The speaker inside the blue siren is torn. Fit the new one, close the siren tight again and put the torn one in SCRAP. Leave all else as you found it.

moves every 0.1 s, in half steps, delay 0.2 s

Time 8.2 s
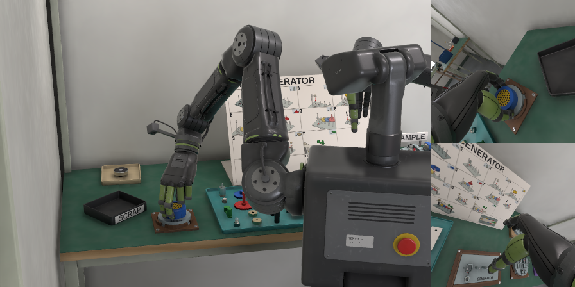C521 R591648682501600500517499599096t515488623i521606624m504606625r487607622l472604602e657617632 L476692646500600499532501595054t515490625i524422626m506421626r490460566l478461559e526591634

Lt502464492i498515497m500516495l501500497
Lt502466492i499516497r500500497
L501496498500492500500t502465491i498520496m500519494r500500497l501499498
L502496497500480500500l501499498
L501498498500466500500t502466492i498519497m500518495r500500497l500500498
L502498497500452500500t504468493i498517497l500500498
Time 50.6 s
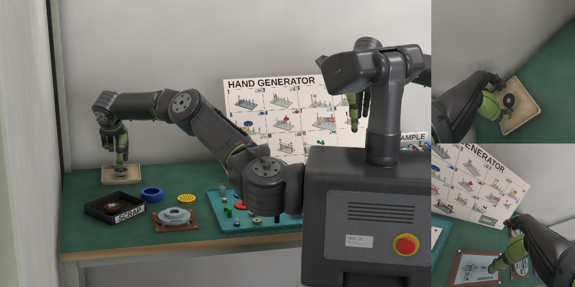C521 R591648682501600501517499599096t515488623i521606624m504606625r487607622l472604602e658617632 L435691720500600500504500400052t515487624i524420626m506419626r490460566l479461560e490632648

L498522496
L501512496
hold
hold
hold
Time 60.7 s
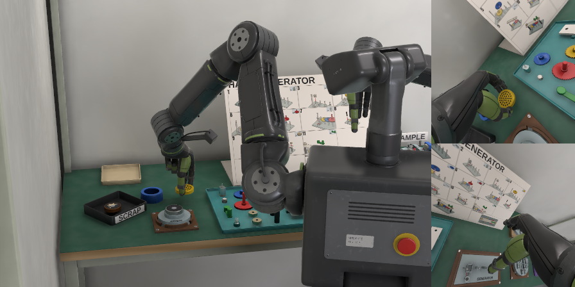C521 R591648682501600500517499599096t515488623i521606624m504606625r487607622l472604602e657617632 L482689672500600500483500401042t515483624i524426626m506425625r490460560l479461554e523589632

L484498401r499499499l500499499e466480462
L487504423
L493504450
hold
L501500496
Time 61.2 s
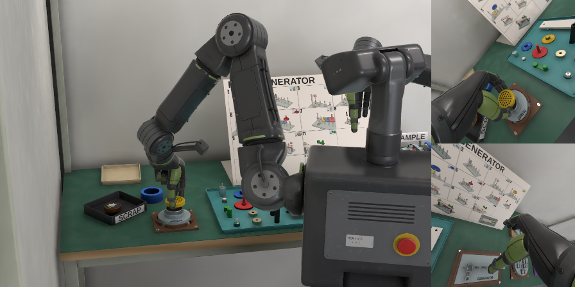C521 R591648681501600501517499599096t515488623i521606624m504606625r487607622l472604602e657617632 L477687647501600500483500401042t515483624i524426626m506425625r490458558l478459553e516582621

hold
L501498498
L501500498
L501508498
L501514498
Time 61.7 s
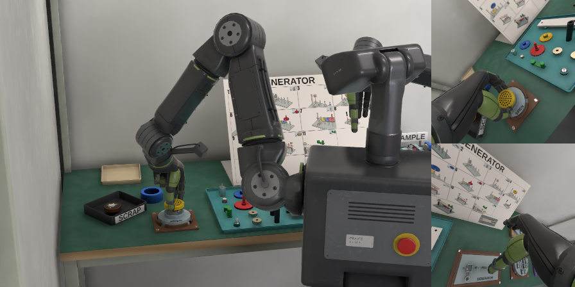C521 R591648682501600500517499599096t515488623i521606624m504606625r487607622l472604602e657617632 L477688647500600500483500401042t515483624i524426626m506425625r490458558l478459553e516583621

L502514497
L502510497
hold
hold
hold
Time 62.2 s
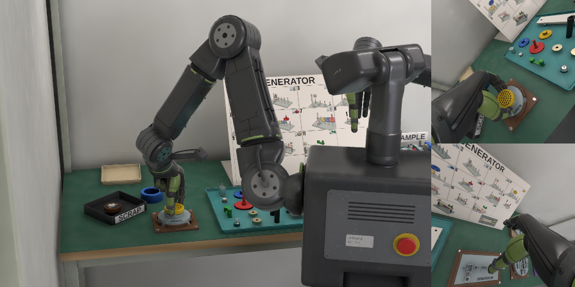C521 R591648681501600501517499599096t515488623i521606624m504606625r487607622l472604602e657617632 L477691646501600500483500401042t515483624i524426626m506425625r490458558l478459553e514584622

Lt500495500m501502500
Lt500498500i500501500m500501500
Lt500501500i500499500m500499500
Lt500503500i500496500m499497500
L501500498t500505500i500495500m500495500
Lt500513500i500485500m500486500r500501503l500500502
Lt501510500i500488500r501502503
Lm500492500r501502504l501502505
Lr500501503
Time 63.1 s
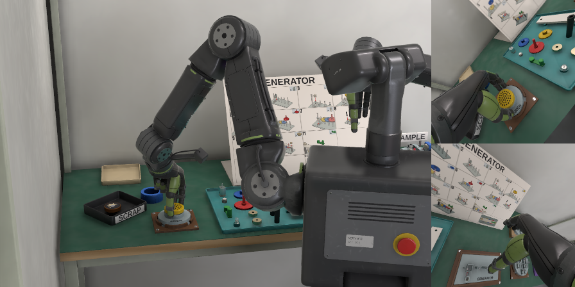C521 R591648682501600500517499599096t515488623i521606624m504606625r487607622l472604602e657617632 L477691646500600500483500401067t515494625i524413626m506413626r490459561l478459554e513584622

Ll500501504
L501496498r500500502l500500502
L501484498r500500502
L500472503
L490470523502492501500r500499501l500500501
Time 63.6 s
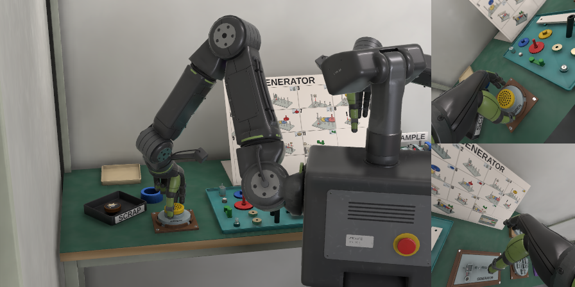C521 R591648682501600500517499599096t515488623i521606624m504606625r487607622l472604602e657617632 L477690646500600500483500401070t515496624i524411626m506411626r490461565l479461559e514584622

L479478544500484500500r500499501
L467488565500478500500e506516525
L460496577500474500500e502522531
L459498582500472500500
L461498583502472501500
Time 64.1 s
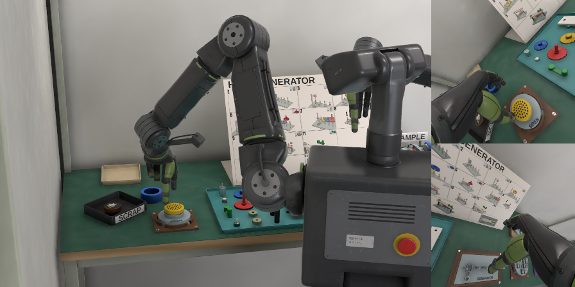C521 R591648682501600501517499599096t515488623i521606624m504606625r487607622l472604602e657617632 L471686658500600500495500400070t515496624i524411626m506411626r490460566l478461560e518584625

L461502579502474501500
L467506568502476501500
L475514546502484501500
L487518528502490501500
L493512510
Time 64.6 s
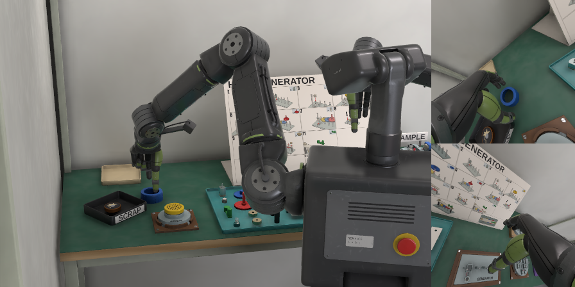C521 R591648682501600500517499599096t515488623i521606624m504606625r487607622l472604602e657617632 L461688679500600499519499402070t515496624i524411626m506411626r490460566l478461560e519595637

hold
hold
hold
L501506498
L501516498
